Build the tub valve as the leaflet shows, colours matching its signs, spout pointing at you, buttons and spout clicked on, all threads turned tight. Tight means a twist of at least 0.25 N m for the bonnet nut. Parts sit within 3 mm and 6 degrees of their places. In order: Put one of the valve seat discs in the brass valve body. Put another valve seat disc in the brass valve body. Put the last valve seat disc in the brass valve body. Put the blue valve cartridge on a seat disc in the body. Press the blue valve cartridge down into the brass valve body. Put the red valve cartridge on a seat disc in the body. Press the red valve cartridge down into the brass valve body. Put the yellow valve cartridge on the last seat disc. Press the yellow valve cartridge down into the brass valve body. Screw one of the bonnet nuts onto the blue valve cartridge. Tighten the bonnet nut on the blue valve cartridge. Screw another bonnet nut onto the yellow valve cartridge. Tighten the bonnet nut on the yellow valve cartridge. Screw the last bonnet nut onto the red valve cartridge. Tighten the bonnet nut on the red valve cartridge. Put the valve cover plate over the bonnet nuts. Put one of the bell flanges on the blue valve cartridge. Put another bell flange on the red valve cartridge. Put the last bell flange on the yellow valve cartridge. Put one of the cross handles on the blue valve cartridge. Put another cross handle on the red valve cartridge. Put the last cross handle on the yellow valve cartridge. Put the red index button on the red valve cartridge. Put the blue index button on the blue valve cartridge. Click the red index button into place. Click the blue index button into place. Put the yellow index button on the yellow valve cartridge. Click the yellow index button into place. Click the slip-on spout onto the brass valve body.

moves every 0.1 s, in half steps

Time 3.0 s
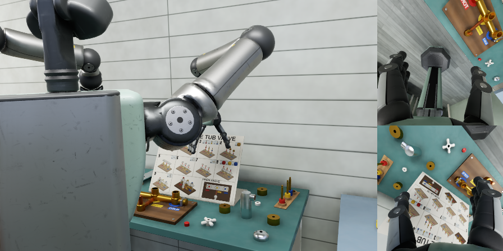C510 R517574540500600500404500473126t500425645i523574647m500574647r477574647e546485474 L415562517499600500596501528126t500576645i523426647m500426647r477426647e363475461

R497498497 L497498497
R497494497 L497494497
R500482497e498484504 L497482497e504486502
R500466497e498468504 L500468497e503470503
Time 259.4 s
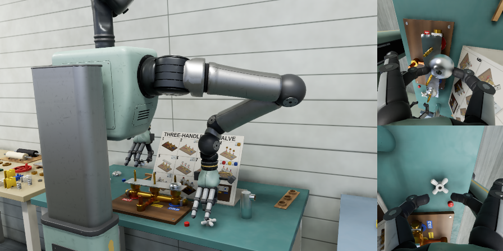C510 R514624512499600495462495408039t500471629i523602630m500527630r477602629e572519485 L444600586493597478546523586042t500532634i523413641m500472634r477422645e386497623

hold
hold
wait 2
R497498500
R494498502 L495500504
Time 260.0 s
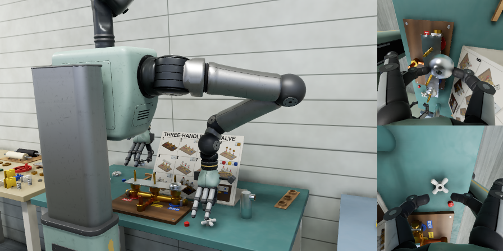C510 R514624512499600495462495408039t500471629i523602630m500527630r477603629e572519485 L444600586493597478546523586042t500532634i523413641m500472634r477422645e386497623

hold
hold
hold
Lm500523485
hold
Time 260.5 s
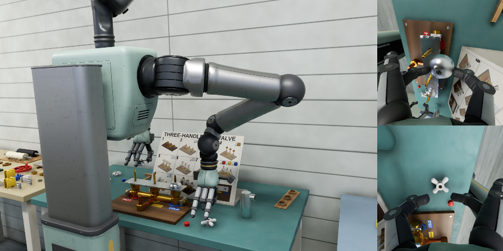C510 R513624513499600495462495408039t500471629i523602630m500527630r477603629e572519486 L444600586493597478546523586042t500532634i523413641m500472634r477422645e386497623

hold
L487500482502500499500
L477502467
L470504460503500497500
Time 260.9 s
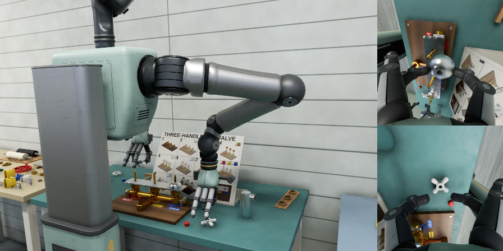C510 R513624513499600495462495408039t500471629i523602630m500527630r477603629e572519486 L442601583493597479546522586043t500532634i523413641m500472632r477422645e385498623

L470504462
L478506471503500500500
L486506481
L494506490
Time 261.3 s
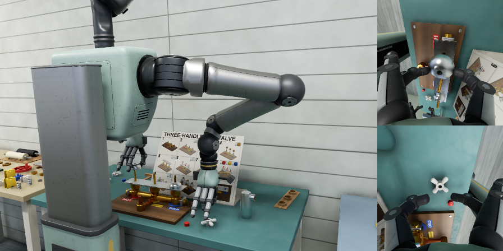C510 R513624513499600495462495408039t500471629i523602630m500527630r477603629e572519486 L437602577494598481546520586043t500533634i523413641m500472632r477422645e384500623

L497504497
L497508500
R496498498 L497512500
L499514498
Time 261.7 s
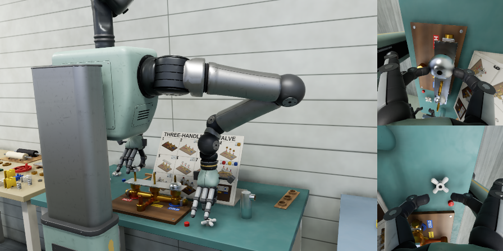C510 R513624513499600495462495408039t500471629i523602630m500527630r477603629e572519486 L437605577494598481546520586043t500533634i523413641m500472632r477422645e384501623

L499516498
L499518498
L497518500
L497518500
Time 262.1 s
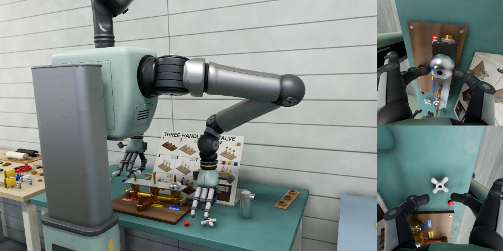C510 R513624513499600495462495408039t500471629i523602630m500527630r477603629e572519486 L437609577494598480546520586043t500533634i523413641m500472632r477422645e385504623

L497518500
L497518497m500522488
L497520497
L499518498
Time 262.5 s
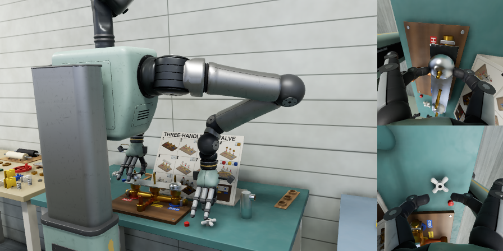C510 R513624513499600495462495408039t500471629i523602630m500527630r477603629e572519486 L437613577494598480546520586043t500533634i523413641m500472632r477422645e386508623

L497512500
L497508500
L499506498
L499502498
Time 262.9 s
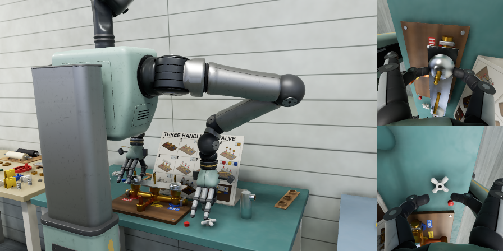C510 R513624513499600495462495408039t500471629i523602630m500527630r477603629e572519486 L437615577494598481546520586043t500532634i523413641m500472632r477422645e386509623

hold
hold
hold
hold
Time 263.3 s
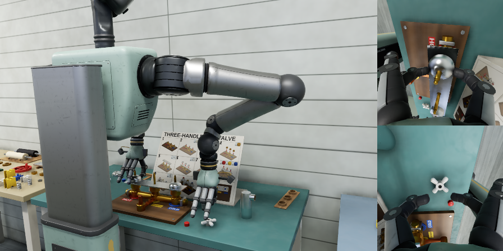C510 R513624513499600495462495408039t500471629i523602630m500527630r477603629e572519486 L437615577494598481546520586043t500532634i523413641m500472632r477422645e386509623

hold
hold
hold
hold
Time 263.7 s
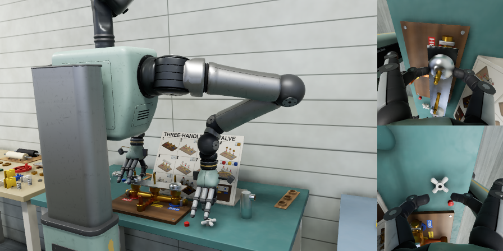C510 R513624513499600495462495408039t500471629i523602630m500527630r477603629e572519486 L437615577494598481546520586043t500532634i523413641m500472632r477422645e386509623

hold
hold
hold
hold
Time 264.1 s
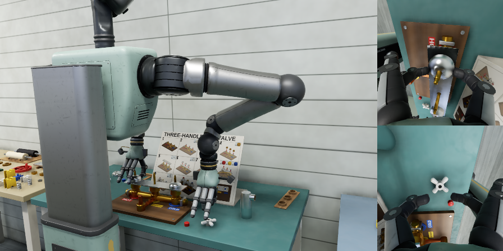C510 R513624513499600495462495408039t500471629i523602630m500527630r477603629e572519486 L437615577494598481546520586043t500532634i523413641m500472632r477422645e386509623

Lt500493498m500512495
L499498498t500500499m500501500
Lt500501501m500499500
hold
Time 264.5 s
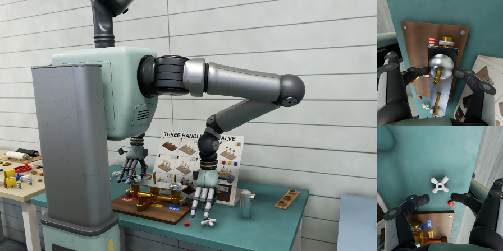C510 R513624513499600495462495408039t500471629i523602630m500527630r477603629e572519486 L437615577494598481546520586044t500533634i523413641m500471633r477422645e386509623

Lt500501502m500499499
L496494498t500502503m500498500
L496476498t500507508i500499499m500495500r500498499
L496460501t500507506i500495497m500497499r500492496e491470502
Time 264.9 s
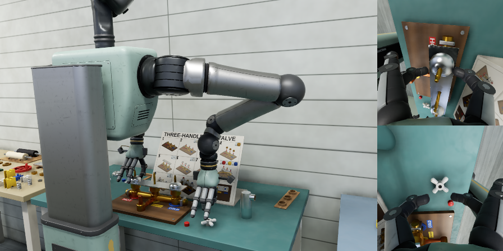C510 R513624513499600495462495408039t500471629i523602630m500527630r477603629e572519486 L437613577494598481546520586049t500536638i523413641m500469632r477422645e385508623

L482454516500504497500t500505503i500493495m500494503r500489494e470460499
L466458534503510497500t500504503i500490493m500492508r500484491
L446480557503516497500t500504503i500492494m500493509r500485491
L434506570503518497500t500502501i500492494r500488491
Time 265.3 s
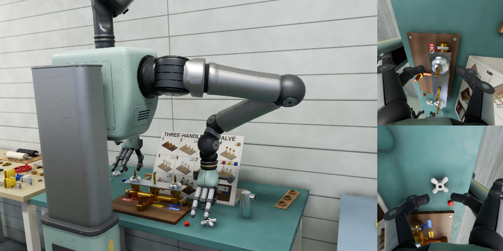C510 R513624513499600495462495408039t500471629i523602630m500527630r477603629e572519486 L430606584494598482553518583065t500543643i523403634m500460639r477406636e375500623

L431518579505518496500t500499498i500495495r500493494
L433522582505520496500t500498496r500496497e423496487
L442522585505520496500i500496496r500498498e436508484
L447522591506520498500i500498498r500496496e437518486
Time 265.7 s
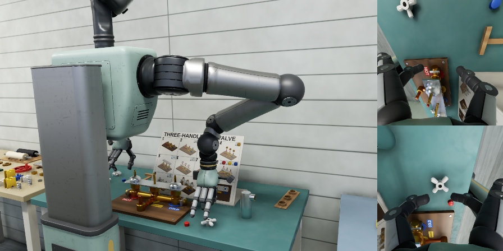C510 R513624513499600495462495408039t500471629i523602630m500527630r477603629e572519486 L416610602495599485564515575065t500542641i523402633m500460641r477400632e358501620

L454522593506520498500
L458520595506520498500
L460520598507520496500i500498498e477512491
L465518597507520496500e482516494
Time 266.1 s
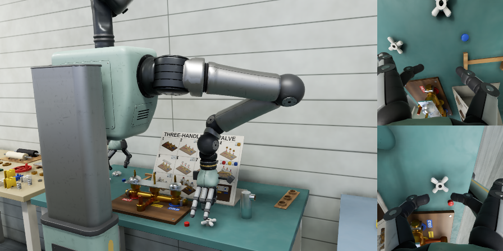C510 R513624513499600495462495408039t500471629i523602630m500527630r477603629e572519486 L407615623495599490575511565064t500541640i523404634m500460641r477398629e349504617

L468518597506520498500e499514498
L467518600507520499500e510508505
L470518597509520498500
L472516596507520496500
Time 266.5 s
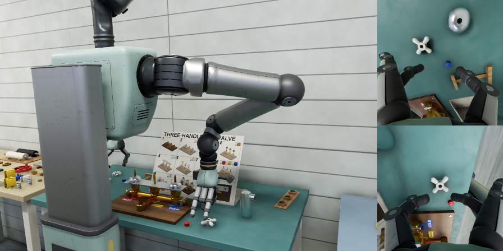C510 R513624513499600495462495408039t500471629i523602630m500527630r477603629e572519486 L399619645495600494584507554064t500541640i523405635m500460641r477398629e350506617

L475514588506516498500
L479512576507514499500i500495496
L485510558506512500500
L487506543504510499500
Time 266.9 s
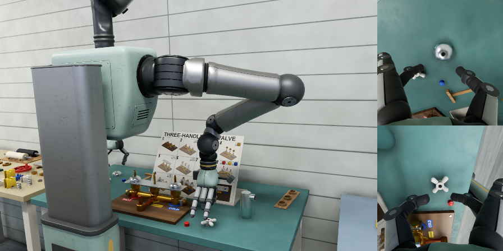C510 R513624513499600495462495408039t500471629i523602630m500527630r477603629e572519486 L395622662496600498590504544064t500541640i523402633m500460641r477398629e355507619

L493502522i500496496
Li500497497
Li500497497
hold
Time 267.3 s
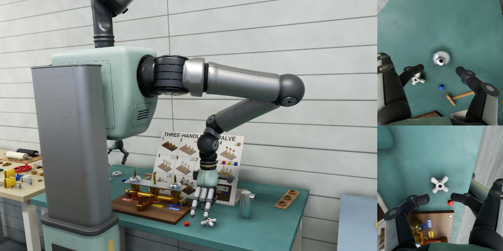C510 R513624513499600495462495408039t500471629i523602630m500527630r477603629e572519486 L394623665497600499591503542064t500541640i523401632m500460641r477398629e355508619

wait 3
L500498497
hold
L502498499
hold
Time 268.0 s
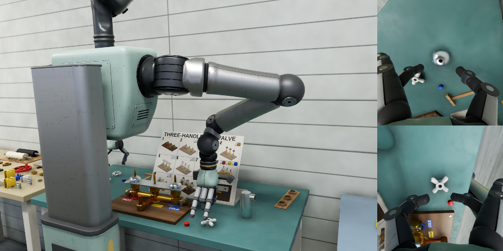C510 R513624513499600495462495408039t500471629i523602630m500527630r477603629e572519486 L394623665497600499591503542064t500541640i523401632m500460641r477398629e355508619

L500498497
hold
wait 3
L499518496
L498540494
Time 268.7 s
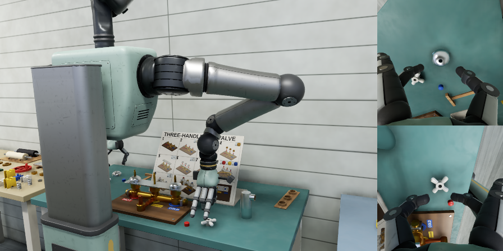C510 R513624513499600495462495408039t500471629i523602630m500527630r477603629e572519486 L394624665497600499591503542064t500541640i523401632m500460641r477398629e356509619

L498552494
L499548496e517536501
L496540495e510536499
L497526497t500499498m500502498
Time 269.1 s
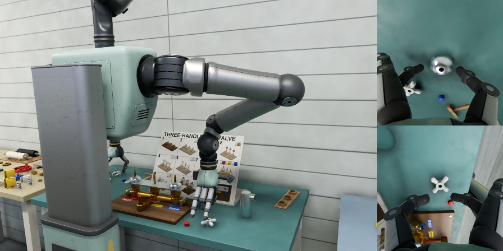C510 R513624513499600495462495408039t500471629i523602630m500527630r477603629e572519486 L394635664497600499591503542064t500541640i523401632m500460641r477398629e358516619

L500516497t500496495m500504496
L502506499t500494499i500498498m500509499r500501501
L499504498t500487498i500501500m500519496r500504503
Lt500486497i500504503m500521495r500506505
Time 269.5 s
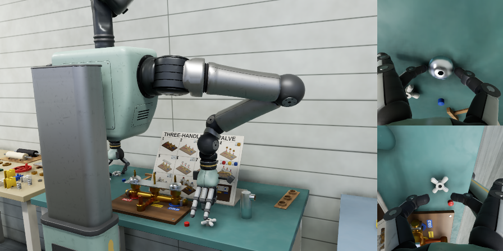C510 R513624513499600495462495408039t500471629i523602630m500527630r477603629e572519486 L394637664497600500591503542049t500536637i523402633m500469639r477399630e359517619

L495504497t500483495i500505504m500523491r500506505
L495506497t500483494i500504503m500524490r500506505
Li500503502m500523489r500507505
L496504495t500483494m500523489r500507504
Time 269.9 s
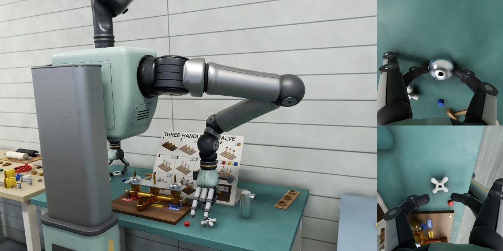C510 R513624513499600495462495408039t500471629i523602630m500527630r477603629e572519486 L394637664497600500591502542044t500534635i523410639m500472637r477406636e359518619

Lt500483493m500523488r500507504
Lt500483494i500499499m500522489r500507504
Lr500506503
Lt500484495r500506503
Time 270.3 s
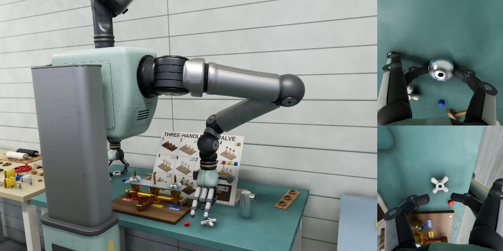C510 R513624513499600495462495408039t500471629i523602630m500527630r477603629e572519486 L394638664497600499591503542044t500534634i523413641m500472636r477414640e359518619

hold
L499500498500500500500
L499492498
L499484498
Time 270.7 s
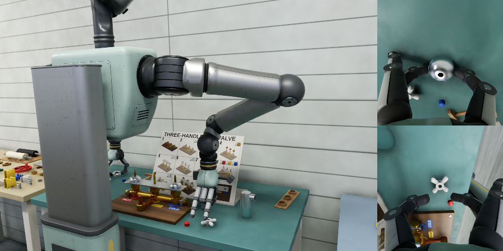C510 R513624513499600495462495408039t500471629i523602630m500527630r477603629e572519486 L394637664496600499591504542044t500533634i523415642m500472636r477417642e360518619

L500470500i500497498r500503502
L500460497
L500456497r500503502
L500460497
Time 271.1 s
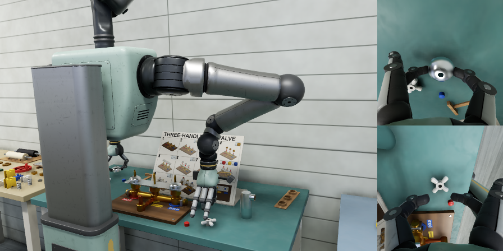C510 R513624513499600495462495408039t500471629i523602630m500527630r477603629e572519486 L394630664497600499591503542044t500533634i523415643m500472636r477420644e356514619

L499476498
hold
hold
hold
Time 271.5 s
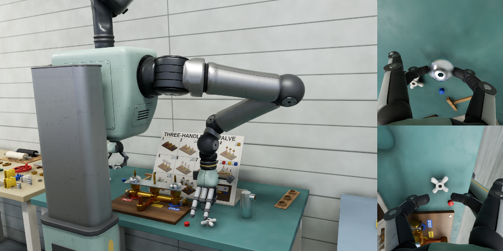C510 R513624513499600495462495408039t500471629i523602630m500527630r477603629e572519486 L394627664497600499591503542044t500533634i523415643m500472636r477421645e355512619

L508482488500496500500
L517464474500492500500
L530456458500490500500
L542456442500488500500
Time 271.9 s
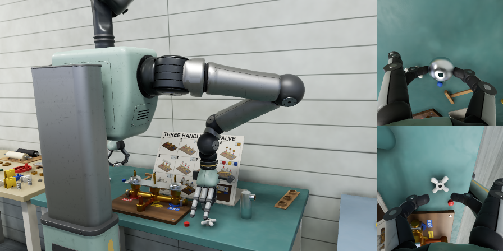C510 R513624513499600495462495408039t500471629i523602630m500527630r477603629e572519486 L397622659497600499589503546044t500533634i523415642m500472636r477421645e353509618

L555456429498486501500
L559458422500484503500
L564460418500484503500e522484507
L565462417498484501500e529484512
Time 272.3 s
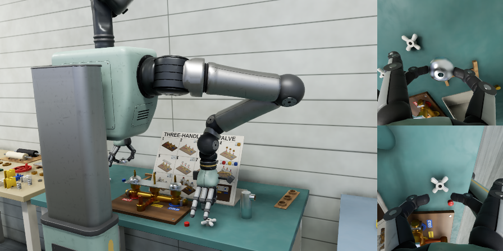C510 R513624513499600495462495408039t500471629i523602630m500527630r477603629e572519486 L410613644495600499583504556044t500533634i523415642m500472636r477421645e354506619

L564464415498484501500e536486511
L564464415498482501500
L564466415498482501500
L564468412497484500500e562480510
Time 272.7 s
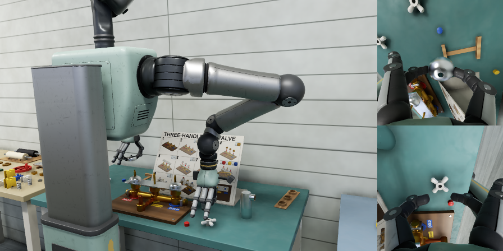C510 R513624513499600495462495408039t500471629i523602630m500527630r477603629e572519486 L425606626494600498575505566044t500533634i523415642m500472636r477421645e362504621

L561470415498484501500e567472510
L564468415500484500500e577466507
L564470412500482500500e582468503
L563472414498482501500e587474499
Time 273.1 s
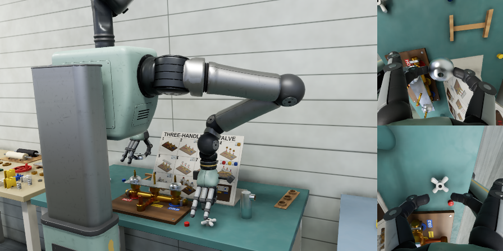C510 R513624513499600495462495408039t500471629i523602630m500527630r477603629e572519486 L439599608494600498566505575044t500533634i523415642m500472636r477421645e378497623

L564476412498484501500e593470494
L563478417498484501500e595474487
L561484415498484501500e593490483
L563490417500484500500
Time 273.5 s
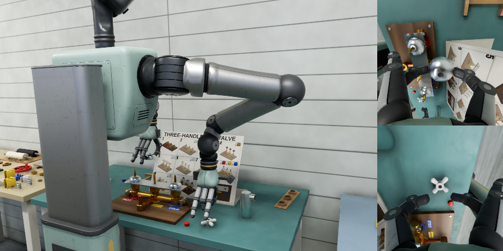C510 R513624513499600495462495408039t500471629i523602630m500527630r477603629e572519486 L454595589493600497556506582044t500533634i523415642m500472636r477421645e399492620

L556502425498484501500
L546514437498486501500e574508475
L530526455500490500500e560498477
L514530477500492500500e535506485
